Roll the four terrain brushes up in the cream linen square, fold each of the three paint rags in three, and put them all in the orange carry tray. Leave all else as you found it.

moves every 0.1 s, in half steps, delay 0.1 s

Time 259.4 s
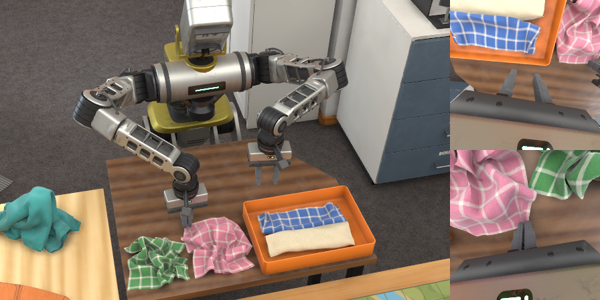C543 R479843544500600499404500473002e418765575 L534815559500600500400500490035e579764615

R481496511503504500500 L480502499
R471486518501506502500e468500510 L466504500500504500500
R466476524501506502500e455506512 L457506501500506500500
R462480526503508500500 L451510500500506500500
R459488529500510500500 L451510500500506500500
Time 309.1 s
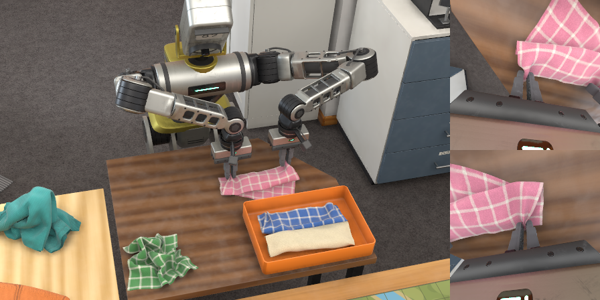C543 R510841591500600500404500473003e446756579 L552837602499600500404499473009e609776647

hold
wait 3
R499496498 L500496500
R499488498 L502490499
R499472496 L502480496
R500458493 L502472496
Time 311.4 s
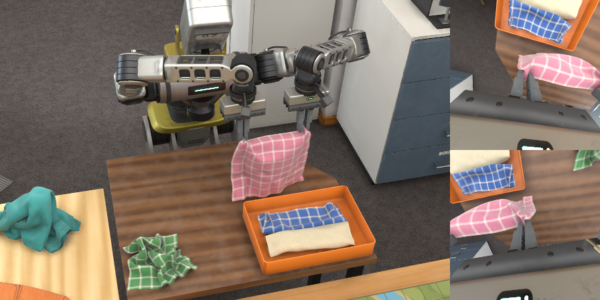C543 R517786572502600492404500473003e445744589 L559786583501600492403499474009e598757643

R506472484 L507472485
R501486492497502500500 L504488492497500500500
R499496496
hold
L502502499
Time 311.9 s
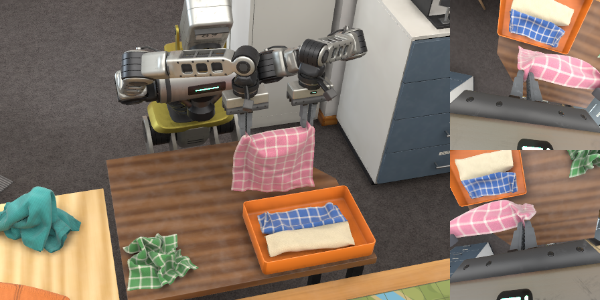C543 R518780569503599490404500473003e448743591 L560780580501600490403499474009e595755641

hold
hold
hold
hold
hold
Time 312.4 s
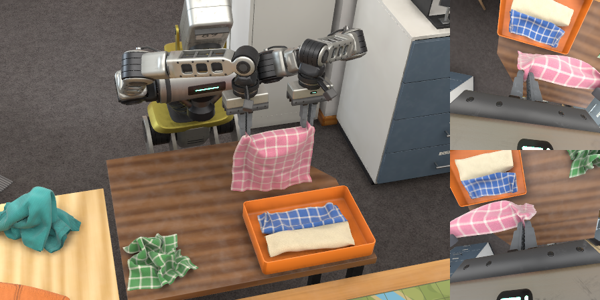C543 R518780569503599490404500473003e448743591 L560780580501600490403499474009e595755641

hold
hold
hold
hold
hold
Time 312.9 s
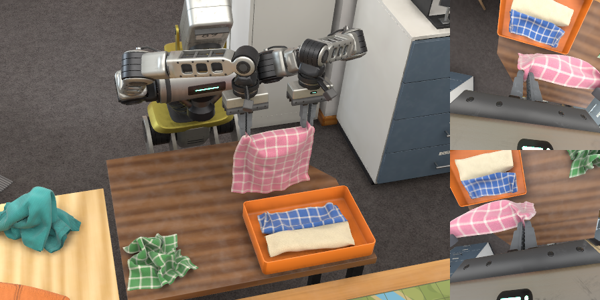C543 R518780569503599490404500473003e448743591 L560780580501600490403499474009e595755641

hold
hold
hold
hold
hold
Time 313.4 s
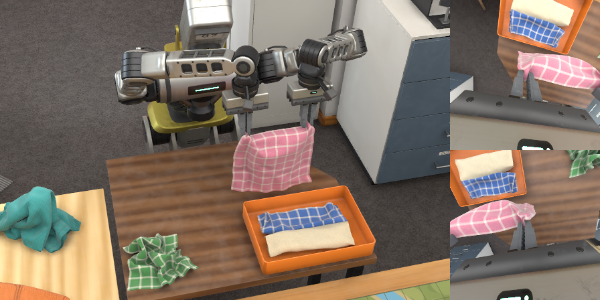C543 R518780569503599490404500473003e448743591 L560780580501600490403499474009e595755641

hold
hold
hold
hold
hold
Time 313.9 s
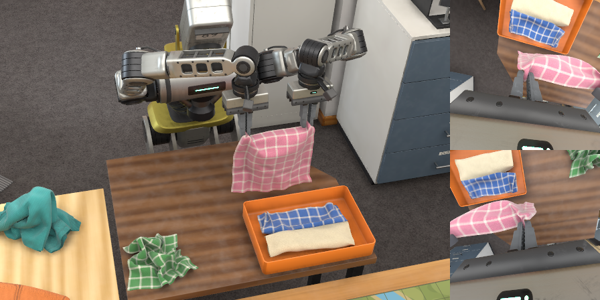C543 R518780569503599490404500473003e448743591 L560780580501600490403499474009e595755641

hold
hold
hold
R500506493 L501506494502498499500
R501512487501500502500 L500510490
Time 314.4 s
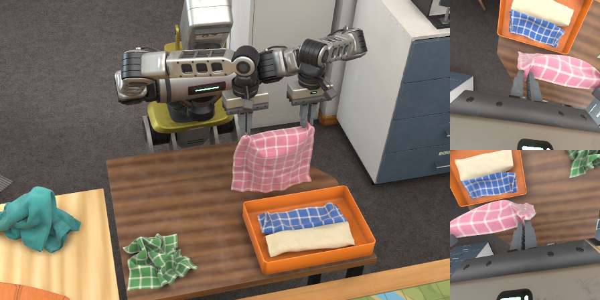C543 R518780569503599490404500473003e448743591 L560780580501600490403499474009e595755641

R500520483502500503500 L499516488504500499500
R498524484504500502500 L498522487
R495528489504500502500 L496526491503500500500
R494530495 L493526497503498500500
R492530506503502500500 L492528506504498499500
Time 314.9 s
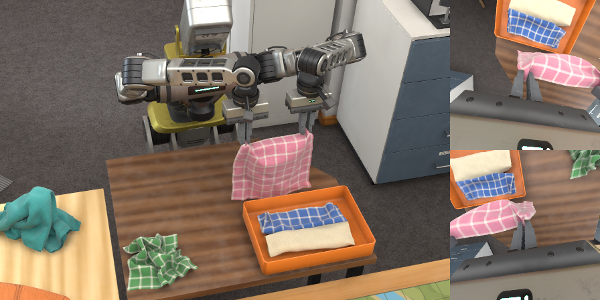C543 R518785566502600493404500473003e449745588 L559785577501600493403499474009e594756638

R489528512504502502500 L490530514504500499500
R488526521 L489528522503500500500
R486524529503500500500 L489524530501500502500
R485520535503500500500e478494503 L488522535503500500500e514504520
R488520538e482492505 L488522538504500502500e512504521
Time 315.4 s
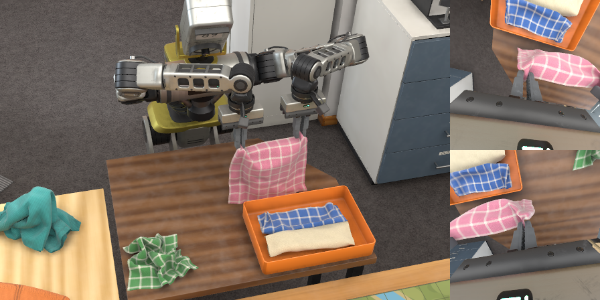C543 R515792571501600495404500474003e444746586 L556792582501600496404500474009e597758639

R488522538504500502500e485496503 L489524540504500502500
R488524535 L491526536506500501500
R490528531506500501500 L491528533
R490528531504500502500 L491530533506500501500
R490530531 L491532533
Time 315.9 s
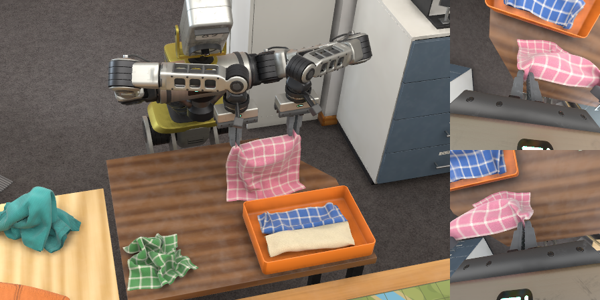C543 R512799580500600499404500473003e440746587 L553798592500600499404500474009e600760644

R490530531 L493532532
R492530530 L493530532
R492528527 L494530529
R493522522 L494524523
R495516513 L496516515
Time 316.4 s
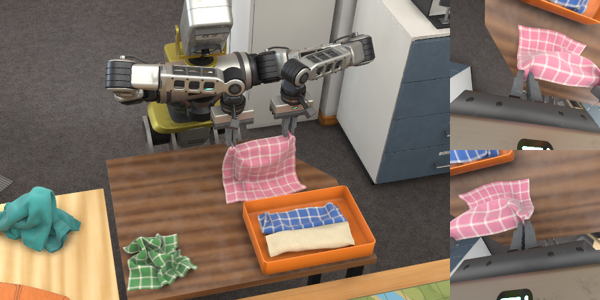C543 R510807588499600499404499473003e438746586 L551806600499600501403500474009e604764647

R497508507 L499510508
R498504501
hold
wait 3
R501506494e501498502 L501506494
R503514490e503502498 L502514489
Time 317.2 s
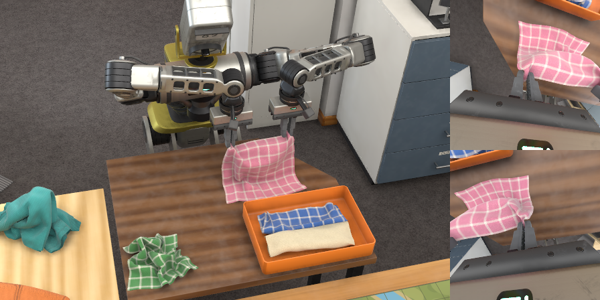C543 R509808590500600499404499473003e438746586 L551808602499600501404499474009e605765648

R505524482e507508493 L503524480e497500492
R507530475e508514487 L504530475
R508532470e510518486 L505532472
R508530470e510518486 L505530469
R510526469e509516489 L507528468
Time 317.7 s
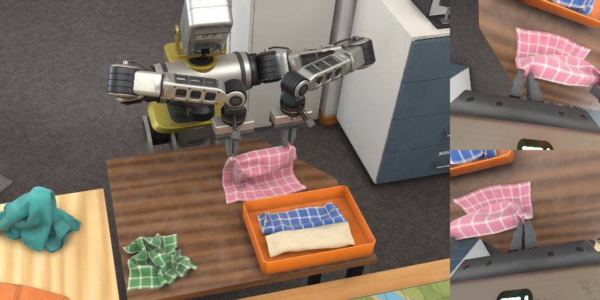C543 R511815585499600499404499473003e440749583 L551814596499600501404500474009e604766645

R510526469e509516489 L509526467
R509524467e509518489 L509526467
R509524467502502499500e509518489 L509524464
R509522464 L508522463497502500500
R509520464500502500500 L510520461
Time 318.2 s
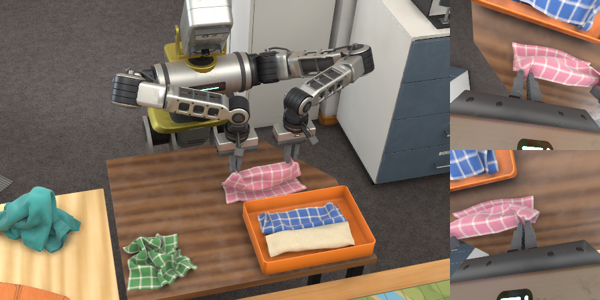C543 R513822576499600500403499474003e443754580 L554821587499600501404500474009e603768640

R508518463 L511518460500502500500
R509518464500502500500 L510518461
R508514470 L508514470500502500500
R506508481 L506508481
R501502492 L503502490
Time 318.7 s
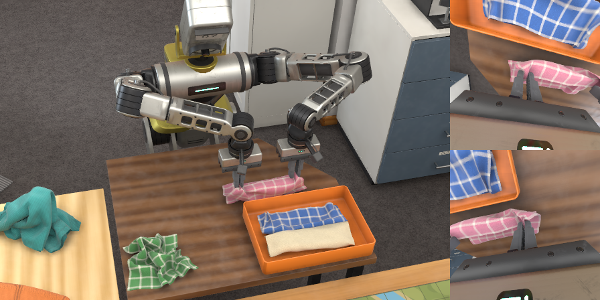C543 R515827566499600500403499475003e446759577 L556826577499600501403500475009e601771634

hold
hold
hold
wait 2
R500506503 L500506503
R499514508 L499514508
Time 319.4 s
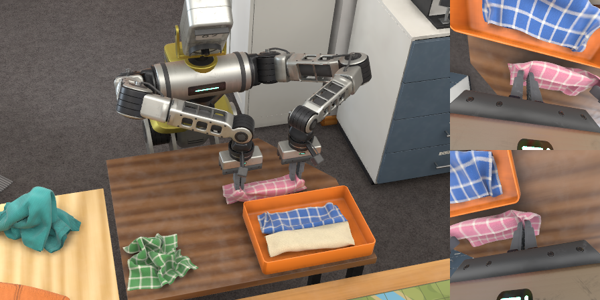C543 R516827565500600500403500475003e446760577 L556826576499600500403500476009e600771633

R495526518 L495526518
R493532525 L493530525
R491530529 L492530530
R490526531e497492502 L491526533
R489522537e498490504 L490522539
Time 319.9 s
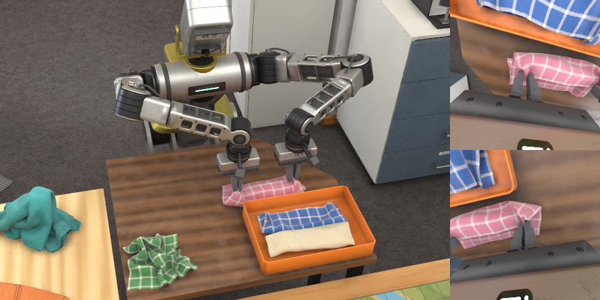C543 R514834571500600500403500475003e445761576 L555833582499600501403500476009e603773635

R490518539500498500500 L491518543500498500500
R492516530 L493516535
R495514518 L495514521
R499510508 L497512510
R500508503 L500508503
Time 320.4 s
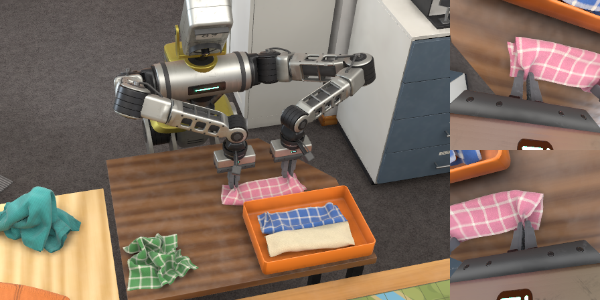C543 R512839579500600500403500475003e444759577 L553838590499600500403499475009e605775639

hold
hold
hold
R494500499498500501510 L506498501500500500504
R490500500497500500516 L510498503499500498511e502492510
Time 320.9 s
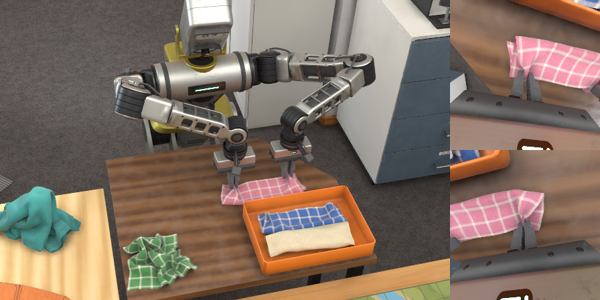C543 R512839579500600500403499475003e445760577 L553839590499600500403499475013e606776639

R489498498496500498500 L511500505496500498500
R490498497494498499510 L508500504494500499508
R494498499493498497500 L507498503493500500500
R494496502490500497509 L506496501490500497510
R494490502485500496500 L503490505485500496500
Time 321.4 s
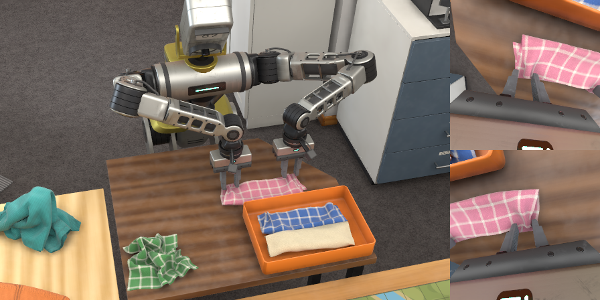C543 R510839579501600495403500474038e442758577 L555838591500600496403499475038e607775643

R495486503482500495500 L502486506482500495500
R498490504488500496500 L501488504486498498500
R498496501494500499500
hold
hold
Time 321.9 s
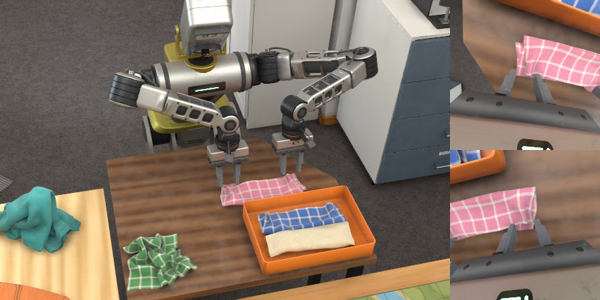C543 R509837579504599484403500474038e441753580 L556836592503599485403499474038e609775647

R506502501497510500497 L497504500499500498500
R510504503494522499496 L492510499496500498500
R511508505494526499500e528486515 L489516498493500497500
R510514503496522498500e528490512 L489520498493500497500
R506518501496514498500 L494520499
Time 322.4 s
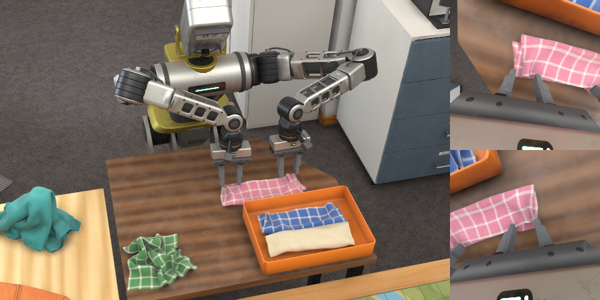C543 R510838580502598481401499489035e445752582 L554839592505598482403500474038e608775646

R503520500 L497518500
R500518500500500500500 L500514500
R500514500 L500510500
R500508500
hold
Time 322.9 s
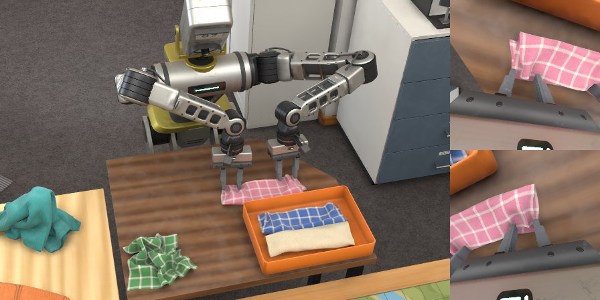C543 R511842580502598479400500493034e448752583 L553842592505598481403500474038e608776644

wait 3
L500504500
R500506500
L500506500
hold
R500506500500500500495 L500508500498498501495
L497508500
R503506500500500500495 L496506498501500502494
L494506499
